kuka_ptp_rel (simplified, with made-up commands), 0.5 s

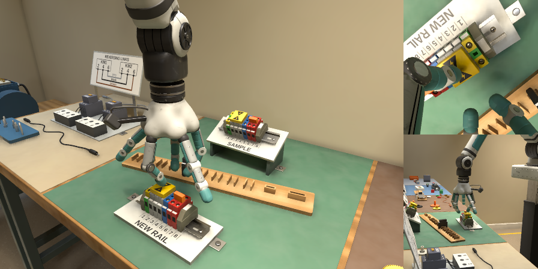R joints 9 42 105 0 32 15, 569 -83 939, 0 0 -100, 91 -40 0, 42, tips 0 -29 147, 112 -36 129, 17 24 147, -17 23 147, -109 -35 133. Torso joints 812. Camera 144 -244 1220, 89 21 -41, 23 -97 -1

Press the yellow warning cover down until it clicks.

PTP_REL {A1 0.03, A2 2.47, A3 -1.12, A4 0.02, A5 -1.29, A6 -0.05}
GRIP(42.7)
